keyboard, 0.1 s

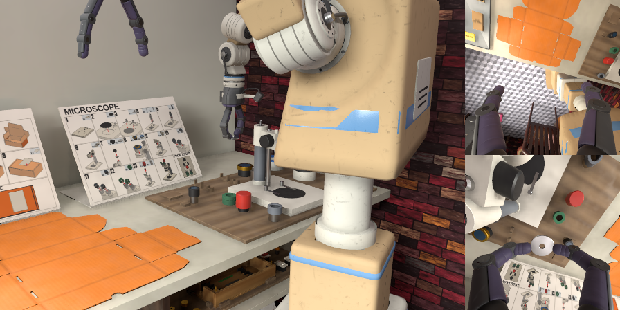R 3 267 1284, -1 100 1, -42 0 -91, 31, tips 0 -25 130, 0 23 130. L -202 13 812, 0 100 0, 48 0 88, 126, tips 0 75 146, 0 -74 147. Base. Camera 452, 0 24 97, 100 -1 0

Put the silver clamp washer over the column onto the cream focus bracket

R> d6 r8 w4 x15
